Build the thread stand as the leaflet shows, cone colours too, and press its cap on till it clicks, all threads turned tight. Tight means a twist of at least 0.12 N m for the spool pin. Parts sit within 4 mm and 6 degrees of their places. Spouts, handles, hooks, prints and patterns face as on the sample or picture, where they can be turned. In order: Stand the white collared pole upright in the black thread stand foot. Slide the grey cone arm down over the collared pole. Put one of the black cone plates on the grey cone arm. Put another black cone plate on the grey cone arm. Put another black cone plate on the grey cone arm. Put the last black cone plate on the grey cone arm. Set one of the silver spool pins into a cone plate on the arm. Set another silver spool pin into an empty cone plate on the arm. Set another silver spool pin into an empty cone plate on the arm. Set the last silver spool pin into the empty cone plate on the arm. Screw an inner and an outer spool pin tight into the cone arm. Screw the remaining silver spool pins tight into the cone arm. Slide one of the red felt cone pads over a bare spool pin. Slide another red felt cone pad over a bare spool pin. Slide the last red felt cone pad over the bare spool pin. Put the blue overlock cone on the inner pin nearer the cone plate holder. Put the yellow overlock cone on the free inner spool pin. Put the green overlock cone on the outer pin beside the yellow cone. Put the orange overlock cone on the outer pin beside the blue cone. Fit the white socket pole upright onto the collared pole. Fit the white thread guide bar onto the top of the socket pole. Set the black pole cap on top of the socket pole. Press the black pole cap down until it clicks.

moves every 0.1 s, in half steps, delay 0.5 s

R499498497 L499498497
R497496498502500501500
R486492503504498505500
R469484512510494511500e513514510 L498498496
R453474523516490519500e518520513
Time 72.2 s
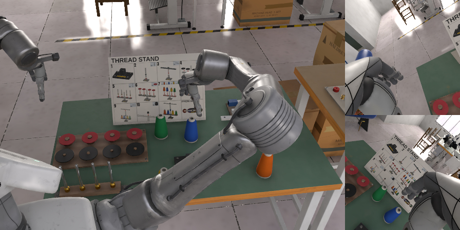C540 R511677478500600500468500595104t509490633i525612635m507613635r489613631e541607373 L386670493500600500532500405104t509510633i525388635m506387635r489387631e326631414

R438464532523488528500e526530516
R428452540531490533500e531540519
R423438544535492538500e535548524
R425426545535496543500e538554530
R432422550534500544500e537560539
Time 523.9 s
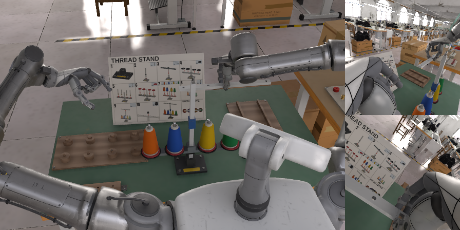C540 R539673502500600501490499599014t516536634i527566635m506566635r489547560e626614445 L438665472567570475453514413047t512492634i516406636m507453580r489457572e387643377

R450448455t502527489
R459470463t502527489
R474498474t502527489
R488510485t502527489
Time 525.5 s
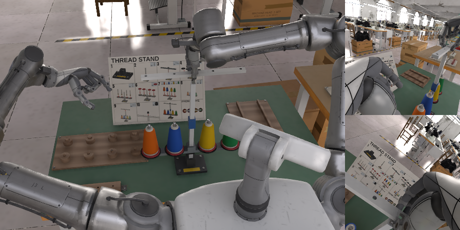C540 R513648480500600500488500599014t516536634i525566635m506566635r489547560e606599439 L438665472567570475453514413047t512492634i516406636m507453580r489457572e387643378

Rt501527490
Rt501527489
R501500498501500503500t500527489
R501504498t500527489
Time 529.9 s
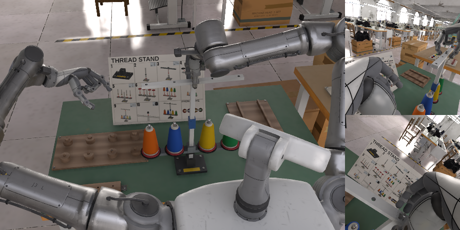C540 R513656481498600500487500599034t514525634i526576636m506576635r489545566e608602442 L438665472567570475453514413047t512492634i516406636m507453580r489457572e387643378

R548444529497494498500
R576468549494492499500
R593500560493490500500e567530506
R598526563494490499500e571538506
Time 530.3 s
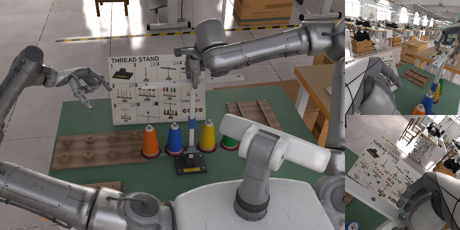C540 R513654481498600500487500599036t514525634i526576636m506577635r489544571e608601441 L438665472567570475453514413047t512492634i516406636m507453580r489457572e387643378

R595538559496490500500e569544507
R590554548498490499500
R586568539500492500500
R581580529500494500500
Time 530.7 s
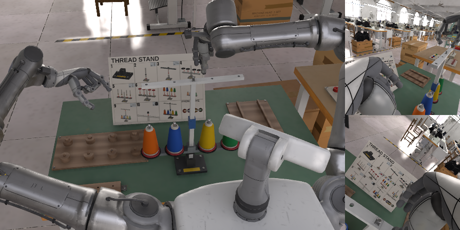C540 R524645488499600497482503598036t514525634i526576636m506577635r489543571e619604441 L438665472567570475453514413047t512492634i516406636m507453580r489457572e387643378

R577588517502494501500
R571594506503496499500e561548488
R568596500503498499500e556544485
R566598496504500500500
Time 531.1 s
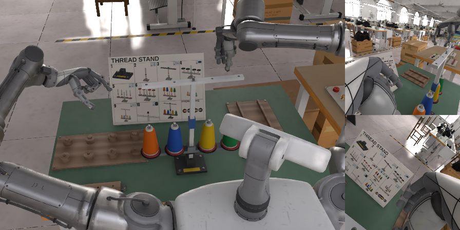C540 R544655500500600494474506596036t514525634i526576636m506577635r489543571e635614441 L438665472567570475453514413047t512492634i516406636m507453580r489457572e387643377

R565598493
R564600492502500501500
R560602490503500499500
R553604486503500499500e537550485
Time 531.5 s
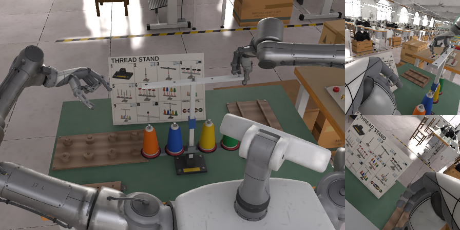C540 R560675504500600495471505596036t514525634i526576636m506577635r489543571e648625439 L438665472567570475453514413047t512492634i516406636m507453580r489457572e387644377

R547606484503500499500e530550490
R533608481e522554499
R517612476502502501500e514562508
R496608472e498566522
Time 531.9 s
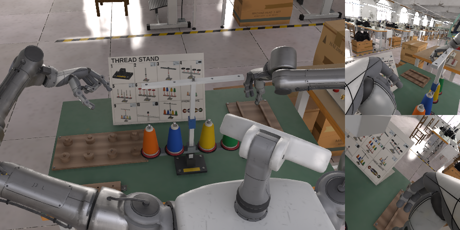C540 R573697503500600497471503596036t514525634i526576636m506577635r489543571e660637435 L438665472567570475453514413047t512492634i516406636m507453580r489457572e387644377

R474602470503500499500e485568535
R458584469
R451566472
R453546478
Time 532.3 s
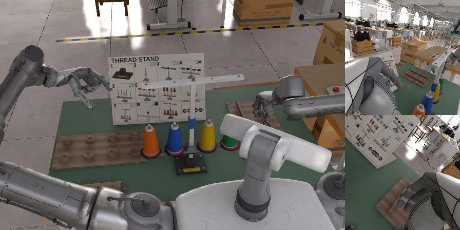C540 R582720500500600499471501596036t514525634i526576636m506577635r489543571e665648434 L438665472567570475453514413047t512492634i516406636m507453580r489457572e387643377

R461530483
R476516490
R490506494
hold
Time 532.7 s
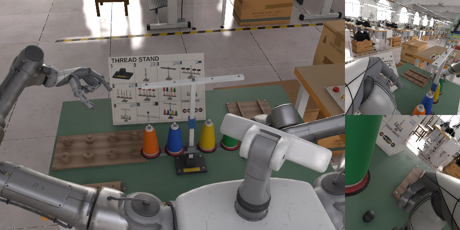C540 R575741494501600500471500596036t514525634i526576636m506577635r489543571e661662441 L438665472567570475453514413047t512492634i516406636m507453580r489457572e387643378

R501500498
hold
hold
hold
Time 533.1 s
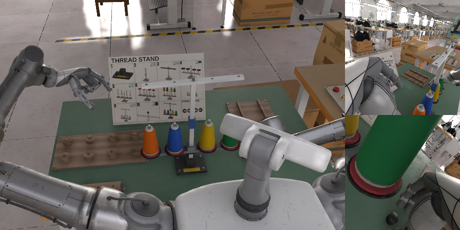C540 R568747491501600500472500596036t514525634i526576636m506577635r489543571e657667446 L438665472567570475453514413047t512492634i516406636m507453580r489457572e387643377

hold
R501498498
hold
R498498499
hold
R501498498
hold
R503502499t500502500i500497499m500498500
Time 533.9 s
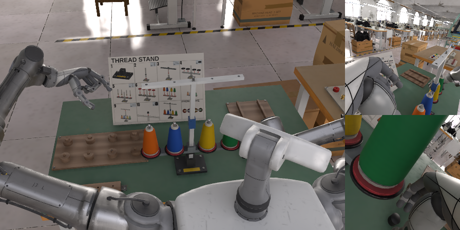C540 R568747491501600500471500596036t514525634i526576636m506577635r489543571e657667446 L438665472567570475453514413047t512492634i516406636m507453580r489457572e387643377

R503512499t500503500m500499500
R502522501t501512498i499493499m500495499r500500498
R500524500t500501500i500499500m500498500r500500501e496514507
R500518500t500508498i500497499m500496499r500500499e496510507
Rt499496501i501503501m500501501r500500501e500506504
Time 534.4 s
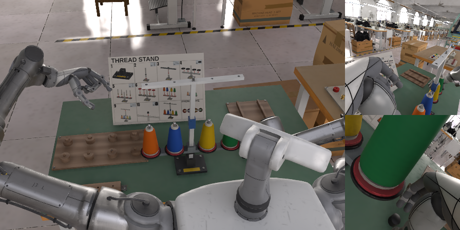C540 R568748491501600500471500596035t514525634i526576636m506576635r489543571e657667446 L438665472567570475453514413047t512492634i516406636m507453580r489457572e387643377

hold
R502500497t499495501
hold
Rt500502500i500497500m500498500
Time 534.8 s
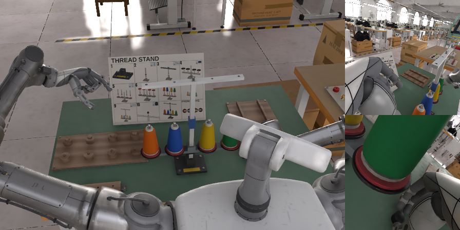C540 R568752491501600500471500596025t515531633i525571635m506573635r489543571e656670447 L438665472567570475453514413047t512492634i516406636m507453580r489457572e387643377

Rt501505500i500494500m500495500
Ri500494500m500495500
Rt501504500i500493500m500495500
Rt501503501i500493500m500495500
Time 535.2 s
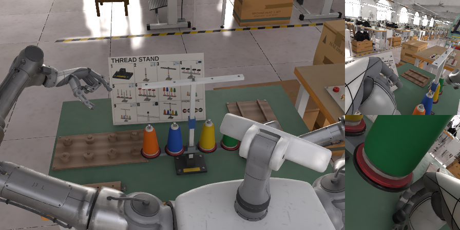C540 R568753491501600500471500596029t515528634i526574636m506574635r489543571e656670447 L438665472567570475453514413047t512492634i516406636m507453580r489457572e387643377

Rt501503501i500493500m500495500
Rt500499500i499499499m500494500
Rt501504499i499497499m500499499
Rt502521493i498490496m500493496r500500498
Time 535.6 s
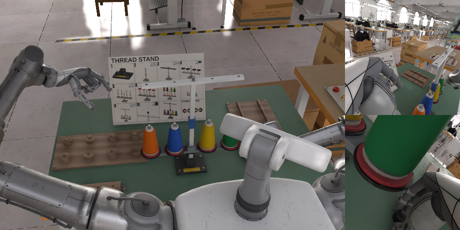C540 R568753491501600500471500596018t516533634i526567636m506568636r489543571e656670447 L438665472567570475453514413047t512492634i516406636m507453580r489457572e387643377

Rt504534487i497484494m500488493r500500497
R503494499t503530488r500500497
R511478502t503528489r500500497
R521456508499500502500t503527489m499487494r500500497
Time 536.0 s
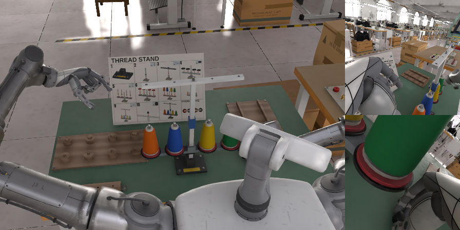C540 R568753491501600500471500596016t515532635i526563636m506564636r489543571e656670447 L438665472567570475453514413047t512492634i516406636m507453580r489457572e387643377

R534432517499498502500t503527489r500500497
R539412524499494502500t503527489r500501497e525426466
R524396526498488503500t503527489r500501497e517418468
R502386523497486505500t503530487i496482493m499485493r500501497e506422475
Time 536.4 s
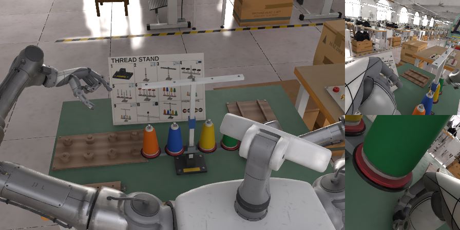C540 R568751492501600500471500596011t516536634i526563636m507564635r489543568e657669446 L438665472567570475453514413047t512492634i516406636m507453580r489457572e387643377

R483384520497486505500t504534485i496480492m499484492e488428488
R468386518498484503500t504537483i496478491m499482491r500501498
R457390513496484502500t503529488i496482493m500486493
R449394511496486502500t502525490i494484494m500488495r500501499
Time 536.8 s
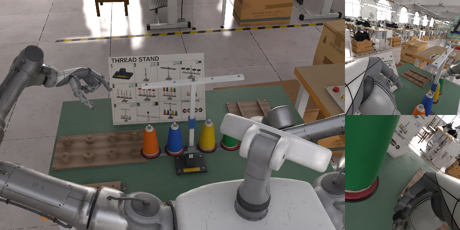C540 R575733496499600499467501594011t516536634i526563636m507564635r489544564e662655439 L438665472567570475453514413047t512492634i516406636m507453580r489457572e387643377

R446396511498488503500t502525490r500501499
R443400509498490503500t502525490i495482492m499489494e455450517
R436402508500494504500t502525490e449450518
R431404505t502525490e445454520
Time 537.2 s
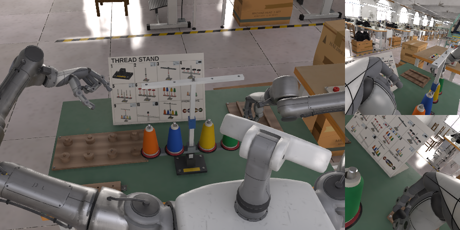C540 R568709500496600496456502590008t517538634i530562636m506563635r489545561e659640437 L438665472567570475453514413047t512492634i516406636m507453580r489457572e387644378

R429406501503500502500t502525490e441458520
R425408496t502525490e437456518
R425412484504502500500t502525490
R425416473506502499500t502525490
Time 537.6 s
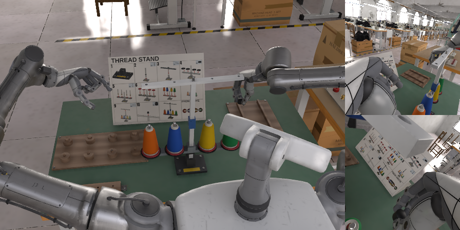C540 R555687503494600494450502586009t516538634i528563636m506563635r489546560e650629440 L438665472567570475453514413047t512492634i516406636m507453580r489457572e387643378

R427418458507498497500t502525490
R433420449505496496500t502525490
R439426443503492495500t502525490i494482493e442452490
R442434441501490494500t502525490
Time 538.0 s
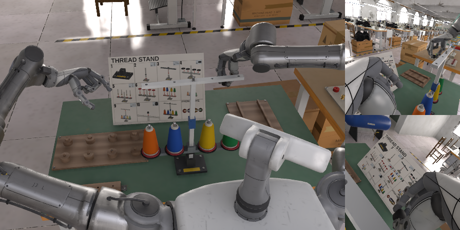C540 R539668502493600496450500587009t516538634i528563636m506563635r489546560e637619443 L438665472567570475453514413047t512492634i516406636m507453580r489457572e387643377

R448450440501490494500t502525490
R457468448500492496500t501524490i496480492
R473496464501494498500t501524490i496480492
R487518480500496500500t501524490
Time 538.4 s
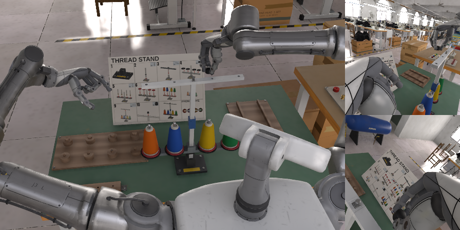C540 R524651492496600499447498585009t516538634i528564636m505563635r489546560e625609442 L438665472567570475453514413047t512492634i516406636m507453580r489457572e387643377

R498518492500498500500t501525490m501490495
R502506497t501525490
Rt501525490
Rt501525490
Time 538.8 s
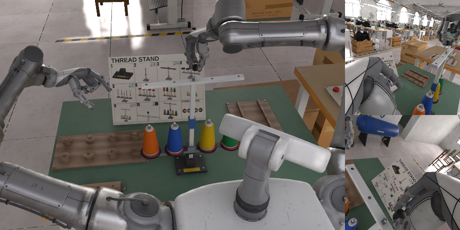C540 R514644482500600500442500582009t516538634i528563636m505563635r489546560e617603441 L438665472567570475453514413047t512492634i516406636m507453580r489457572e387643378

Rt501524490
Rt501524490
Rt501524490
Rt501525491
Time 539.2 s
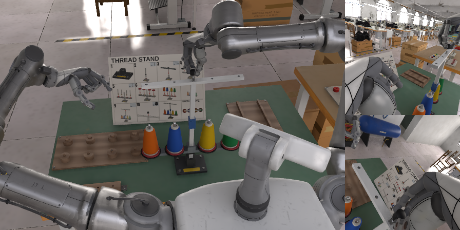C540 R513647481500600500442500581009t516537634i528564636m506563635r489546560e616604441 L438665472567570475453514413047t512492634i516406636m507453580r489457572e387643378

Rt501524491
R505498496t501524491
Rt501525490
Rt501525490
Rt501525490
Rt501524491i494480492
R502502497t501524491
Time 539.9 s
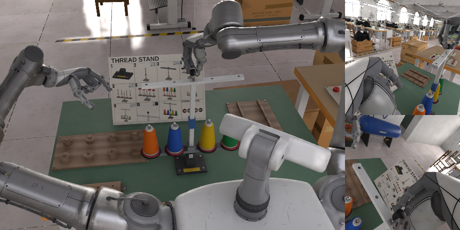C540 R513647481500600500442500581010t516537634i528563636m507563635r489546560e617604441 L438665472567570475453514413047t512492634i516406636m507453580r489457572e387643378

R502504497t501524490
R502508497t501525490
R504510498t501525490
R504510498t501524490
R504510498t501524490
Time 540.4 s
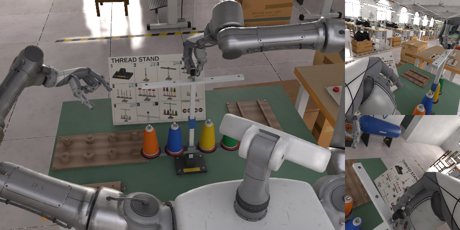C540 R513647480500600500442500581010t516537634i527564636m507563635r489546560e617604441 L438665472567570475453514413047t512492634i516406636m507453580r489457572e387643378

R504512498t501524490
R504512498t501524491
R501512498t501524491m500490495e496502502
R501510498t501524491
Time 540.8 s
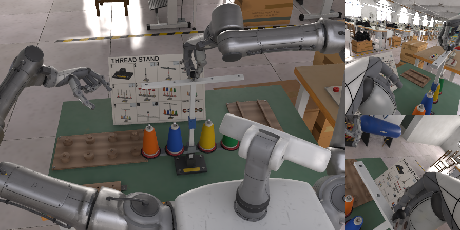C540 R513649480500600500442500581010t516537634i526564636m506563635r489546560e617605442 L438665472567570475453514413047t512492634i516406636m507453580r489457572e387643378

R502512497t501526490i495479491m500489495
R504518498498500499500t502530487i495477490m500488494
Rt502534485i495475489m499486493
R504518500t505537482i497478490m499484491
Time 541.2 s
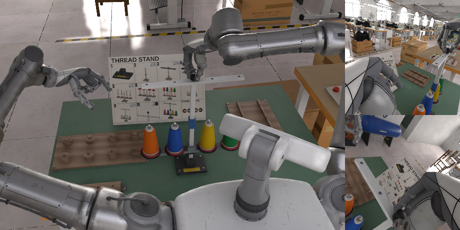C540 R514652480500600500442500581010t516537634i526564636m506563635r489546560e617605442 L438665472567570475453514413047t512492634i516406636m507453580r489457572e387643378

Rt505537482
Rt505537482i493480491m500485492
R504518498t504537482
Rt504536482
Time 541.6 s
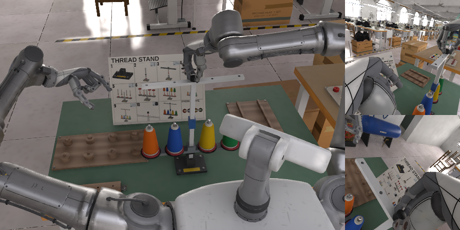C540 R513652480500600501442499581010t516537634i525564636m506563635r489546560e617605442 L438665472567570475453514413047t512492634i516406636m507453580r489457572e387643378

Rt504536483
Rt504536483
Rt503528488i498482493m500488494
R503510499498500499500t501510497i500494498m500496498
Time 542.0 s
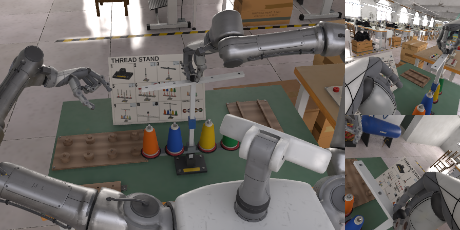C540 R513652480499600501442499581009t516537634i526564636m506562634r489546560e618606442 L438665472567570475453514413047t512492634i516406636m507453580r489457572e387644378

R503504499500500500500t500499500i499500500m500501500
R504502498i499501500
R504500498i499501500m500501500
R502498497t500500499i499501500m500501500
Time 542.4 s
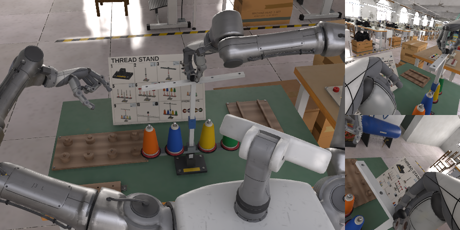C540 R513652480499600501441499581010t516537634i525565636m506562634r489546560e618606442 L438665472567570475453514413047t512492634i516406636m507453580r489457572e387644378

R502496497t500498500i499503500m500503500
R505484496502500501500t499495500i499506499m501507500r500499503
R507472497503500502500t499495500i500506499m501507500r500499506
R509468496507500504500t500497500i501502499m501504500r500499507
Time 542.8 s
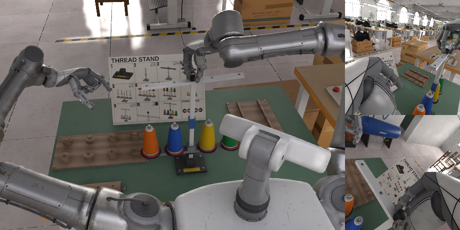C540 R513652480499600501441498581014t516535634i525566636m505564635r489546560e618606442 L438665472567570475453514413047t512492634i516406636m507453580r489457572e387644378

R509472496507500507500i501499500r500499506
R507484497r500499505
R504494498t500501501m500499501r500499504
hold
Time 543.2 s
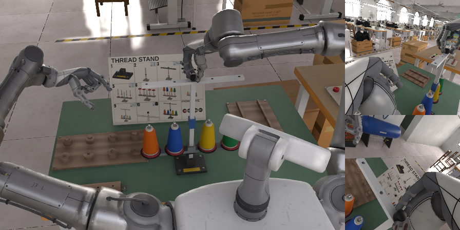C540 R514650480499600502441498581022t516532634i524571636m506569635r489546562e618605441 L438665472567570475453514413047t512492634i516406636m507453580r489457572e387643378

hold
R504498498
Rt501509499i501512502m500506502r500499501
Rt505529496i503538499m501531505r499500520
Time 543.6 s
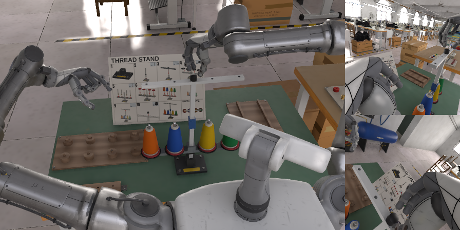C540 R515646480496600505442493581025t515530634i525571635m507571635r489544570e620604440 L438665472567570475453514413047t512492634i516406636m507453580r489457572e387643378

Rt510553483i503564484m500565496r497525550
Rt513561469i502566470m498576479r493580551
Rt509543474m497560470r493608513
Rt506524480r495584483
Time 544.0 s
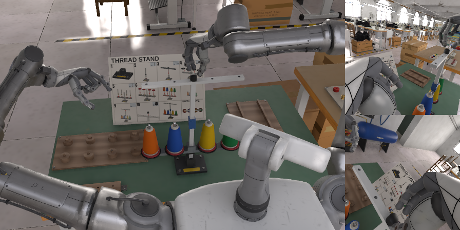C540 R514646480496600505442493581024t515531635i525571635m507571636r489544571e621604440 L438665472567570475453514413047t512492634i516406636m507453580r489457572e387643378

Rt501505496i500504496m499506495r499527486
Rt500499499i496489510m500489509r500502498
Rt497486502i490458527m499446524r501472515
Rt495469494i491422529m500402501r504428511
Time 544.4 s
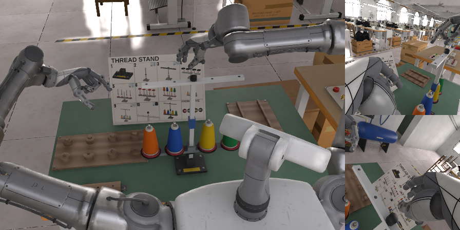C540 R514646480496600505442493581038t527590614i529643616m506646627r484595631e621604440 L438665472567570475453514413047t512492634i516406636m507453580r489457572e387643378

Rt494453485i495417514m502406463r507402474
Rt495461485m503443448r506427448
Rt498479484i501469495m502483467r504471451
Rt500494494i500490498r501496477
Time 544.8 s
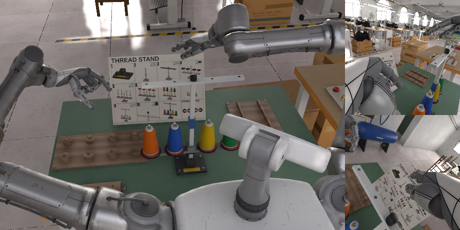C540 R515646480496600505442493581032t530601604i526645615m504654621r482647615e621604440 L438665472567570475453514413047t512492634i516406636m507453580r489457572e387643378

Rt500496498i500497499m500500494r500500492
Rt500497499i500498500
R502504497i500498499
R502508497t500499499
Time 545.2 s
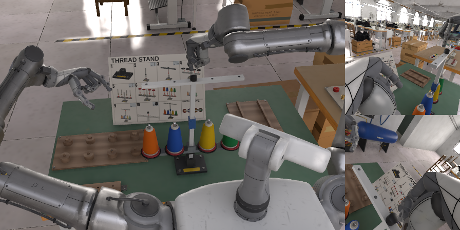C540 R515646480496600505442493581000t523554591i518558636m506548589r489544586e621604440 L438665472567570475453514413047t512492634i516406636m507453580r489457572e387643378

R503510499501500498500
R504510500i500498500
R504512500i500500501e499500502
R504516500
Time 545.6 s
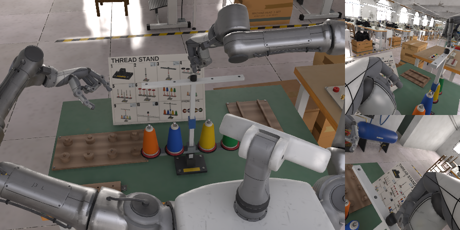C540 R514646480496600505442493581000t523548587i518553635m506547581r489543572e621604440 L438665472567570475453514413047t512492634i516406636m507453580r489457572e387643378

R504520500
R503526502
R505528503i499503501
R505532503i499507502
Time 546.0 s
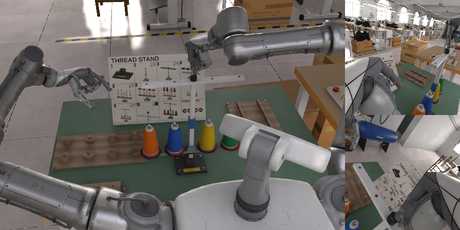C540 R515647480496600506442493581000t523548587i519549633m506547580r489543572e621604440 L438665472567570475453514413047t512492634i516406636m507453580r489457572e387643378

Ri498508503
R503532502i498510503
Ri498511504
hold
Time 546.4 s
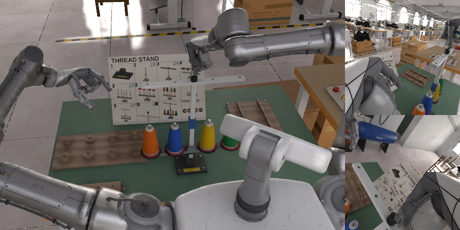C540 R515648480495600506442492581000t522547587i520546633m506547580r489543572e621605440 L438665472567570475453514413047t512492634i516406636m507453580r489457572e387643378

Ri498512504
hold
R504528500i498510503
R507492500498500499500i498513504
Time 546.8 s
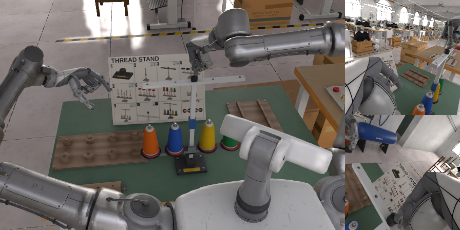C540 R515648481495600507442492581000t522547587i519547633m506547580r489543572e621605441 L438665472567570475453514413047t512492634i516406636m507453580r489457572e387643378

R516458501498498503500i497515505
R551452508492492516500i499508503
R595472514483486527500i500499500e608546482 L504494493500500500500
R624504520476482535500i501492498e629570478
R629522523474482538500e623584475
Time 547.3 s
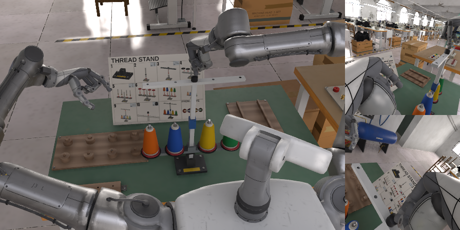C540 R515647481495600506442493581000t522547587i519551634m506547580r489543572e621605440 L438665472567570475453514413047t512492634i516406636m507453580r489457572e387644378

R625532526474484538500e611588470
R625534523474488538500e595584465
R622536516473492535500e581574461
R621538514476494532500e567564459
